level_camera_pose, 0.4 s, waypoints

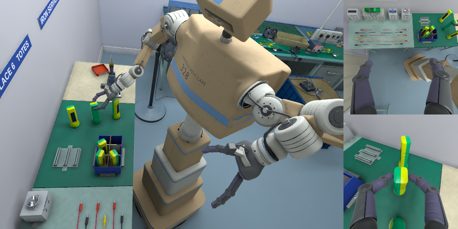R -280 931 831, -70 61 -37, -46 0 89, 32, tips 0 -25 146, 0 24 147. L 195 510 253, -50 87 1, -9 -7 99, 126, tips 0 75 146, 0 -74 147. Base. Camera 1076, 13 74 66, 99 -17 0
R430733458430561463454500589032t500500500i500500500 L549627313450587501491493599126t500500500i500500500 B500500500

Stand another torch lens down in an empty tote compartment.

R430733458430561464454500589012t500501500i500496499
